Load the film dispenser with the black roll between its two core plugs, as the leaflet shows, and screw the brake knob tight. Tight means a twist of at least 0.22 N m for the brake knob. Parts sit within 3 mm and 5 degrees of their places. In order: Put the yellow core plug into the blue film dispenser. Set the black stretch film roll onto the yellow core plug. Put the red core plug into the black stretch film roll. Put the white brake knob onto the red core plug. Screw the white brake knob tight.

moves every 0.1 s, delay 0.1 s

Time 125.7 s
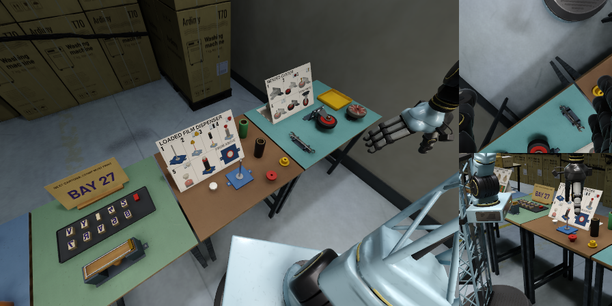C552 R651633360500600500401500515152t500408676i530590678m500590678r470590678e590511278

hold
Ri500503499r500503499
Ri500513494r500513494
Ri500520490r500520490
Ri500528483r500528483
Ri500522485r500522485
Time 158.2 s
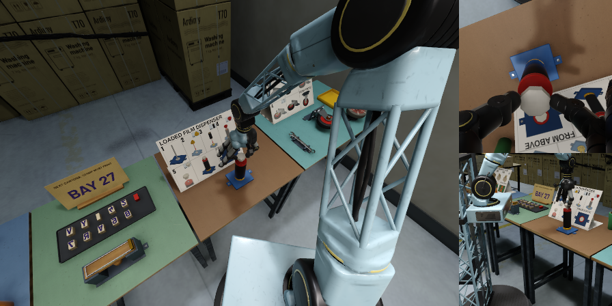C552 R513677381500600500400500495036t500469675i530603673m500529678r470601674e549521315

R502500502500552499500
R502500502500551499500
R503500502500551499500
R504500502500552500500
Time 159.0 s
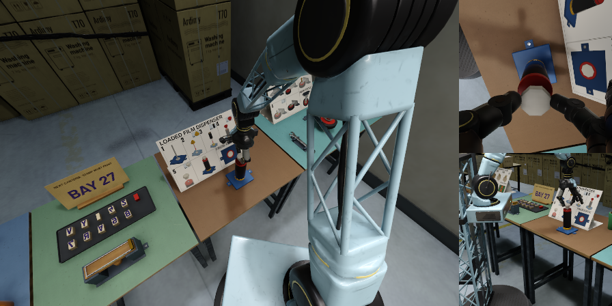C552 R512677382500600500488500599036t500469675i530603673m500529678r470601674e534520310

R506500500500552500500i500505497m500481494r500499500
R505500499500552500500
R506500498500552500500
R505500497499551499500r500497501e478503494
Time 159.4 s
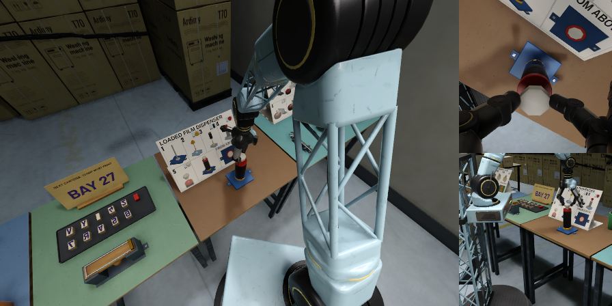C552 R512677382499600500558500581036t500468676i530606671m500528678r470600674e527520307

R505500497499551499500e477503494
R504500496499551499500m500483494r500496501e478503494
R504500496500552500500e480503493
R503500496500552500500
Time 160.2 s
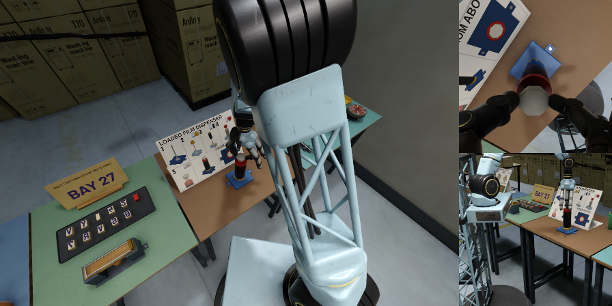C552 R513677382500600500585500448036t500467676i530608670m500527678r470595676e509524303

R501500497500534500500
R500500497500516499500
R500500498
hold
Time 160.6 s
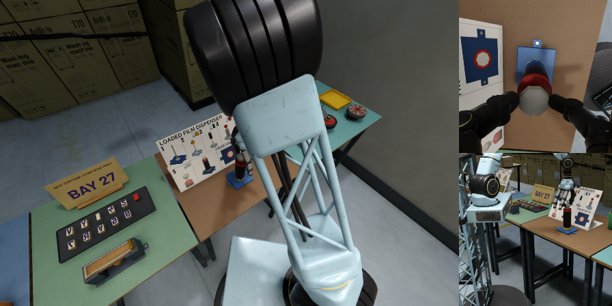C552 R513677382500600501558501419036t500467676i530608670m500527678r470595676e504525301

R500500498499499500500m500485495r500499501
R500500499t500506499m500493498
R500500500t500499500m500499500r500500499
R500500500499498500500m500501500r500500499
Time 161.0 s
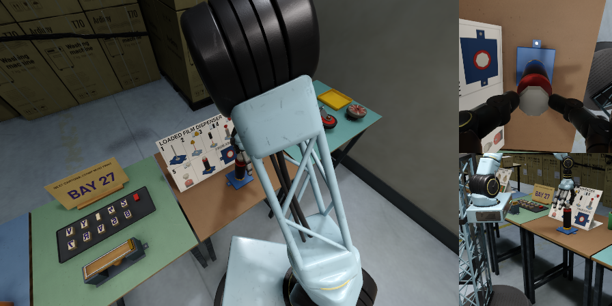C552 R513677382500600500558500419037t500467676i530608670m500527678r470595676e504526302

R500500500500496500500t500499500
R500501500500487500500t500499500r500501500
R500500500500475500500t500498500i500501499m500501500r500503499
R500500501500463500500t500494500i500503498m500506500r500506498
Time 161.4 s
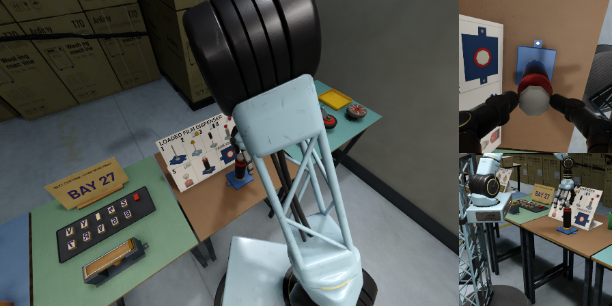C552 R513678382500600500568500427040t500465676i530608670m500529678r470595675e507525303

R500500501500454500500t500493500i500507495m500509500r500516491
R500500501500450500500t500496500i500514489m500507500r500519489
R500500501499450500500t500500499i500511491m500503500r500519488
R500499500499450500500t500502500i500507495r500514490
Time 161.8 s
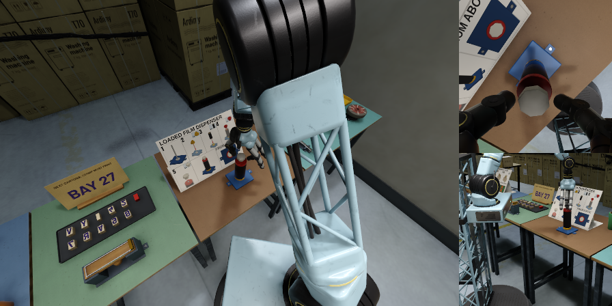C552 R513678382500600500599500484053t500460676i530614666m500537678r470612666e515523305

R499500500500449500500m500499500r500509493
R499500500500449501500i500505496
R499500500500450501500i500507494
R500499500500450500500r500502499
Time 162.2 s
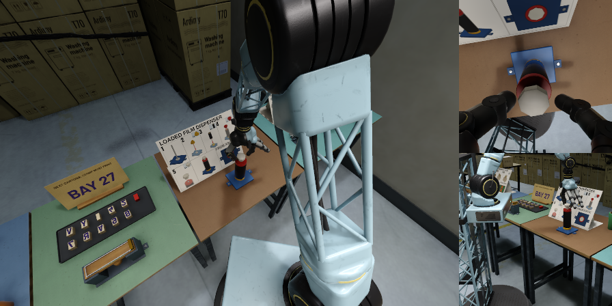C552 R513678383500600500584500555051t500462676i530620661m500536678r470623658e524521308

R499499499500450500500
R499500499499450500500
R500500499499450500500
R500500499500450500500
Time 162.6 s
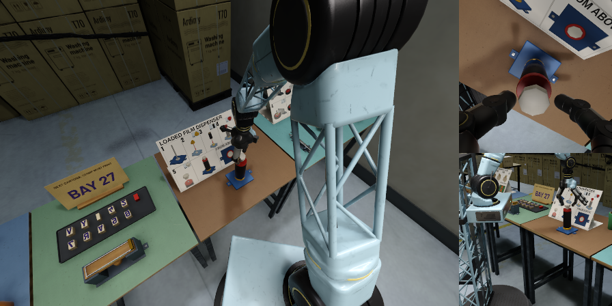C552 R512678382501600500526500597051t500462676i530624657m500536678r470624658e531521310

R500500499500450501500
R500500499500449500500
R501500499500449500500e515500504
R500500498500450500500
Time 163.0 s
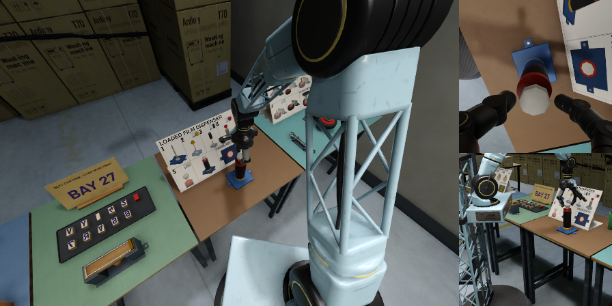C552 R512678382500600500454500589051t500462676i530624657m500536678r470624658e538520312

R500499499499450500500
R501500500499450500500
R501500500500450500500
R501500498500450500500
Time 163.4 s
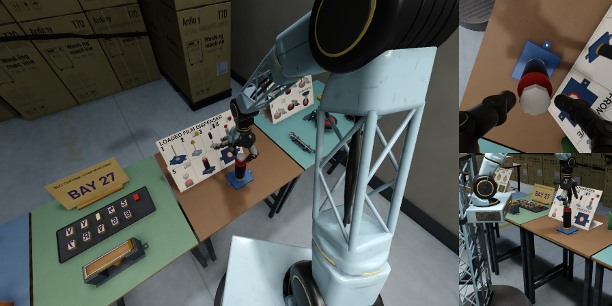C552 R512678382500600500407500535051t500462676i530624657m500536678r470624658e546521314

R501500499500450500500
R501500500500450500500
R501500500500450500500
R501500500500449500500
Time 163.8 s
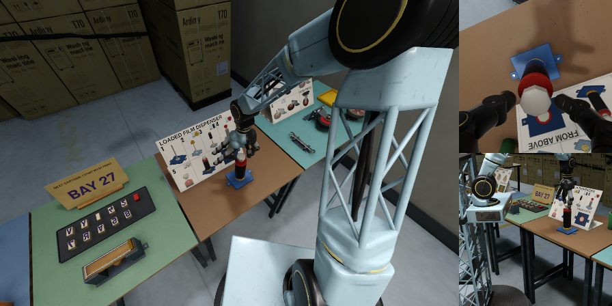C552 R512678381501600500407501464051t500462676i530624657m500536678r470623658e554522316

R501500500500449500500
R501500500499450500500
R501500500499451500500
R501500501500458501500
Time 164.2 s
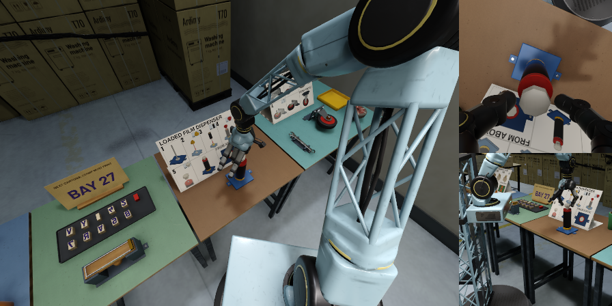C552 R513677381501600500455500411051t500462676i530624657m500536678r470623658e563524320

R501500500500475501500
hold
hold
hold
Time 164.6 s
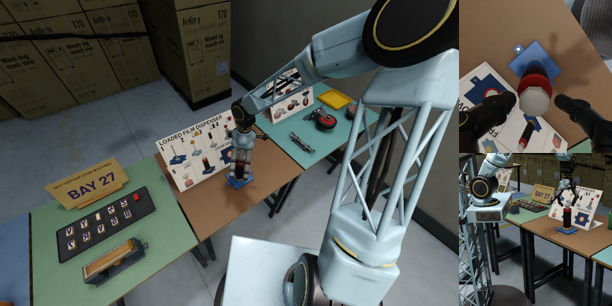C552 R513677381500600500485500401051t500462676i530624657m500536678r470623658e566525321

Rt500502500m500497500
R500500500500501500500t500506500m500494500
Rt500509500m500491500
R500500500500501500500t500511500m500490500
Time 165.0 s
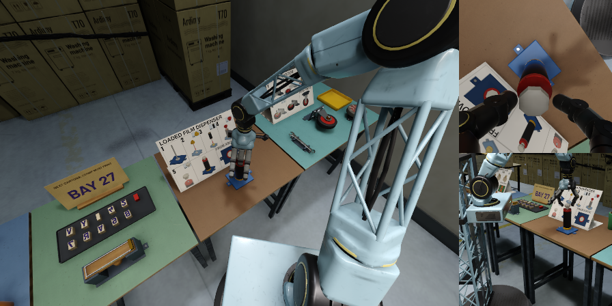C552 R513678381500600500484500401042t500466676i530624657m500531678r470623658e566525321

R501500500500501500500t500502499m500496499r500500499
R500500500500504500500t500505498i500497503m500491497r500497502
R500500499500515500500t500509496i500493506m500485494r500494505
R500500499500527500500t500511497i500491508m500484495r500493505
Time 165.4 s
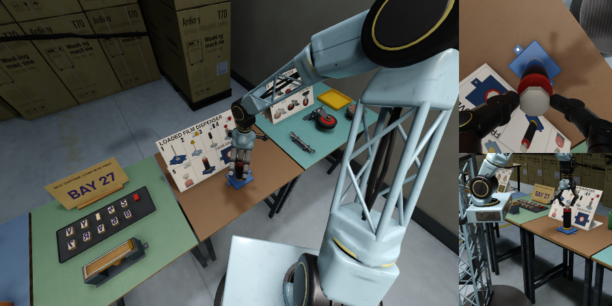C552 R513678381500600500475500403037t500468676i530622660m500528678r470617664e565525320

R500499499500539500500t500513497i500492506m500483495r500494504
R499499500500547500500i500492506r500496503
R499499500500551500500t500512497i500493505r500499500
R499499500500552500500r500501499
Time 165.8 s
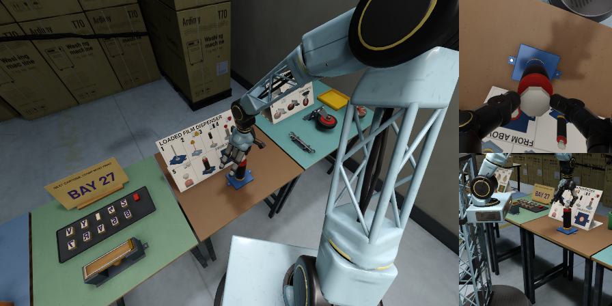C552 R513678381500600500422500437036t500469676i530608670m500529678r470607671e557523318

R499500500500551500500
R499499500500551500500
R500499501500551500500
R500500501500551499500e476497493
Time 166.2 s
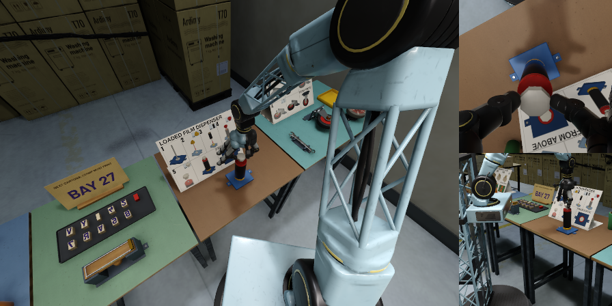C552 R512678381499600500400499506036t500469676i530606672m500529678r470603673e549521315

R500500501500551499500
R500500501500552500500
R501499502500552500500
R501499502500551500500
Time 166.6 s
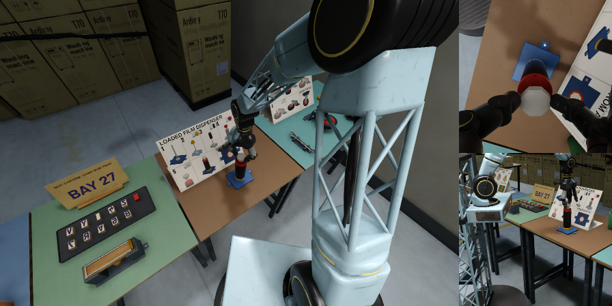C552 R512678381500600500431500573036t500469676i530606672m500529678r470603673e540520312

R501500502500551500500
R502500502500551500500
R502500502500551499500
R502500501500551499500
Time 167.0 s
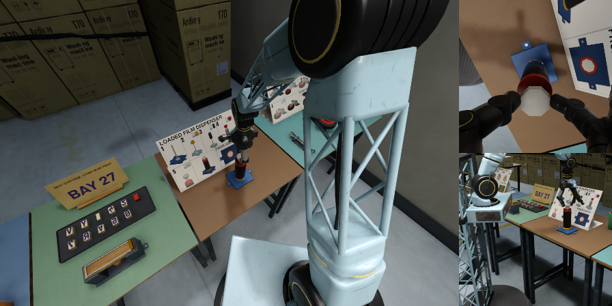C552 R512678382500600500498500600036t500469676i530606672m500528678r470603673e533521310

R502500501500551500500
R503500501500551500500
R503500500500551500500
R503500500500551500500
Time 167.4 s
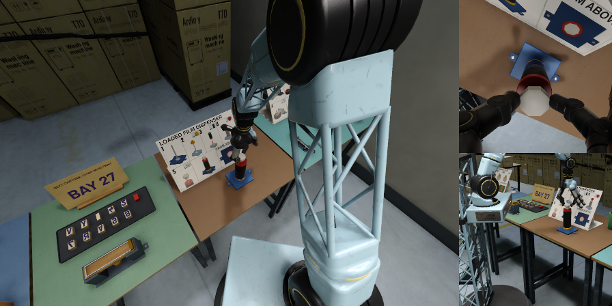C552 R512678383500600500566500575036t500468676i530606672m500528678r470603673e526521308

R503500499500551500500
R502500499500551499500
R502500499500551499500
R502500499500551500500
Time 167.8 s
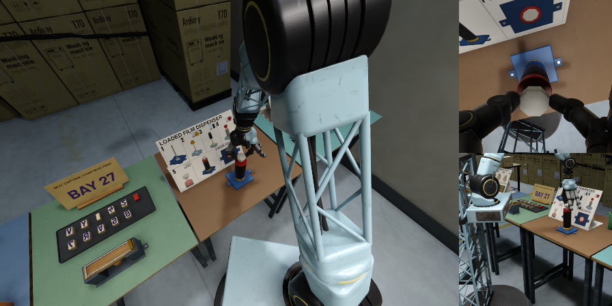C552 R513678383500600500599500511036t500468676i530606672m500528678r470603673e518522306

R502500499500551500500
R501500499500551500500e475507493
R501500499500550500500
R501500499500547500500
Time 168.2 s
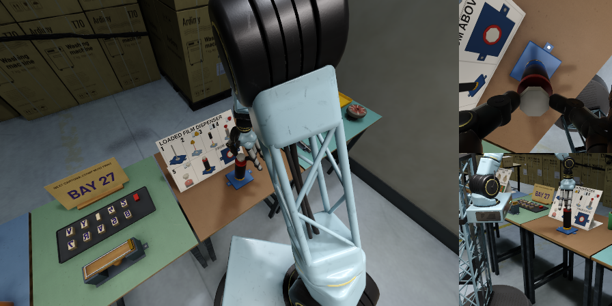C552 R513678382500600500581500441036t500468676i530606672m500528678r470603673e509525303

R501500499500534500500
R500499499500516500500
hold
hold
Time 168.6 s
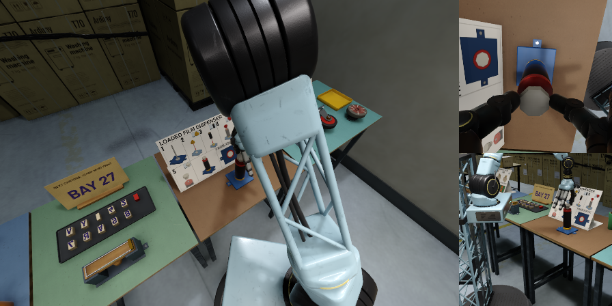C552 R513678382500600500558500419036t500468676i530606672m500528678r470603673e504526302

hold
Rm500484495
Rt500506499i500501499m500492498r500502499
R500500500500499500500t500499500i500501500m500500501r500501500
R500500500500498500500i500501500m500501500
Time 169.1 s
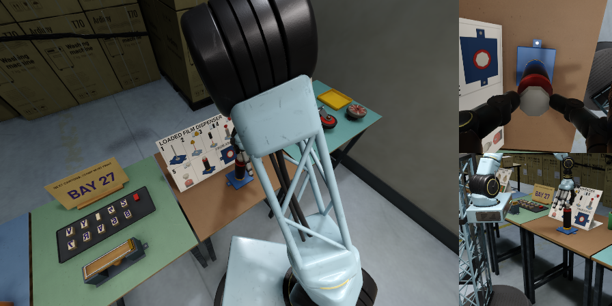C552 R513678382500600500559500419038t500467676i530604673m500529678r470603673e504526302

R500500500500495500500t500499500
R500500500500483500500t500499500m500500499r500499501
R500500500500470500500t500498500i500502499m500502500r500502499
R501500501500459500500t500494500i500505497m500506500r500505497
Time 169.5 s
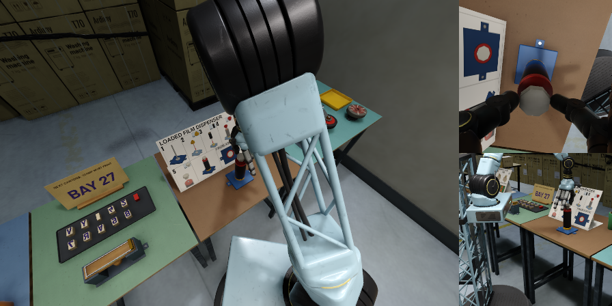C552 R513678382500600500576500435041t500465676i530606672m500530678r470604673e507525303

R500499501500452500500t500493500i500508494m500507500r500511492
R499499501500450500500t500496500i500507495m500505500r500508494
R499500500500450500500t500499500i500513490r500512490
R500500500500449500500t500501500i500513490
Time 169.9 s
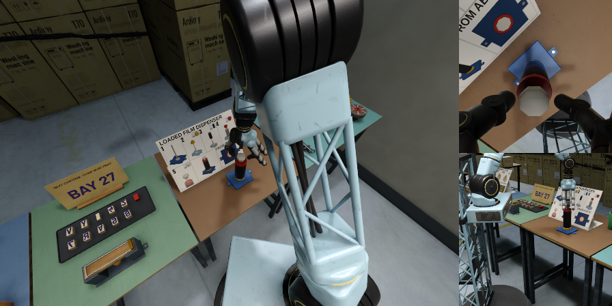C552 R513678383500600500600500500052t500460676i530613667m500536678r470609669e516523305

R500500500500449500500i500509493r500510492
R500500500500450500500i500505495
R499500499499450500500i500504497r500506496
R499499499499450500500r500507495
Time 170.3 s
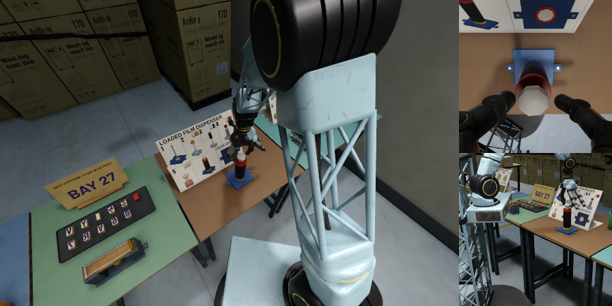C552 R513678382501600500574500567052t500461676i530622659m500536678r470614666e524521308

R500499499500450501500r500505496
R500500499500450501500r500506494
R500500499500449500500
R499500500500449500500
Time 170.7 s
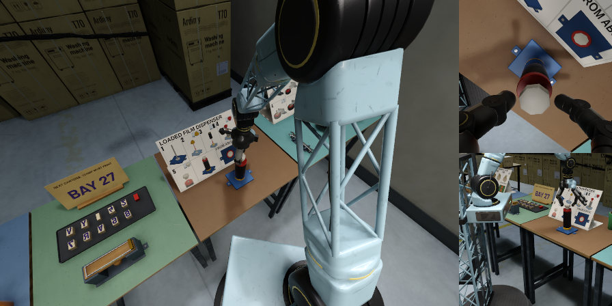C552 R512678382500600500509500600052t500461676i530624657m500536678r470619662e532520310

R500500499500450500500
R501500499499450500500r500508493
R500500499499450500500
R500500499500450500500r500505496
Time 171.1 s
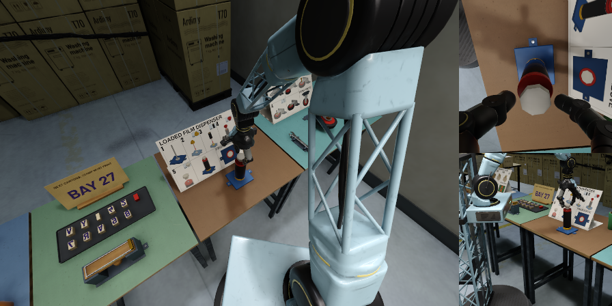C552 R512678382500600500440500580052t500461676i530624657m500536678r470623659e539521312

R501500499500450500500r500502498e515500504
R501499499500450500500
R501500499500450500500
R501500499500449500500
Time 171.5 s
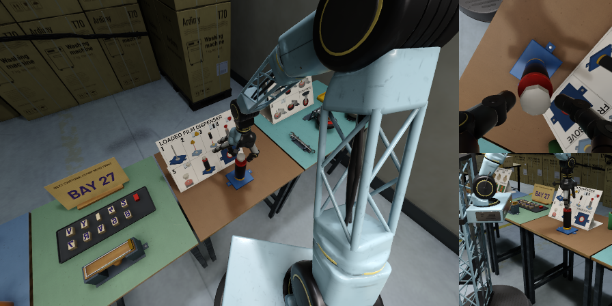C552 R512678381500600500402500520052t500461676i530624657m500536678r470625657e546521314

R501500499500449500500
R501500500499450500500
R501500500499450500500
R501500501500450500500
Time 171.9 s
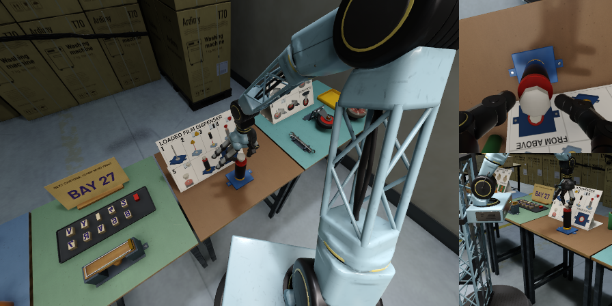C552 R513678381500600500414500449052t500461676i530624657m500536678r470625657e555522317

R501500500500450501500
R501500500500450500500
R502500501500451500500
R501500500500464500500
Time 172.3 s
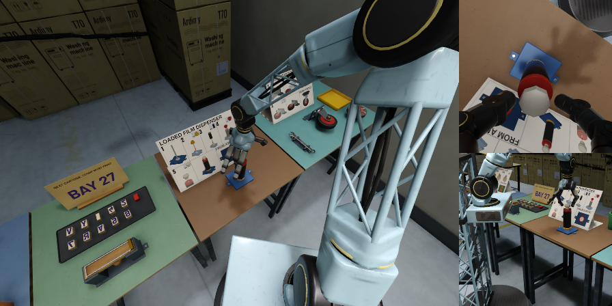C552 R513678381500600500470500405052t500461676i530624657m500536678r470625657e564525320

R500500500500483500500
hold
hold
Rt500501500m500499500
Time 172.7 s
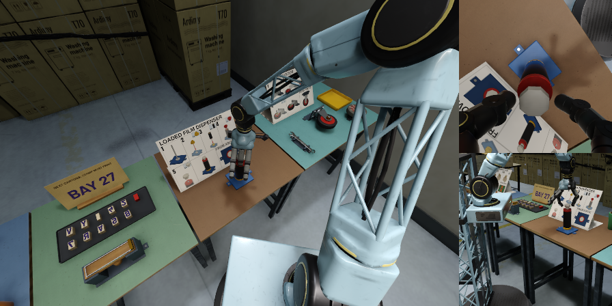C552 R513678381501600500485500401052t500461676i530624657m500536678r470625657e566525321

Rt500504500m500496500
R500500500500501500500t500508500m500492500
Rt500510500m500490500
R500500500500501501500t500502500m500498500
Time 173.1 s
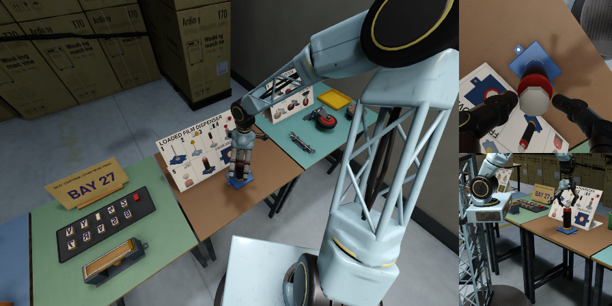C552 R513678381500600500484500401040t500467676i530624657m500530678r470625657e566525321

R500500500500501501500t500504499i500498502m500494498r500497503
R500500499500504500500t500508497i500493506m500487496r500493506
R500500500500514500500t500512496m500483494r500493506
R499499500500527500500i500492506r500492506
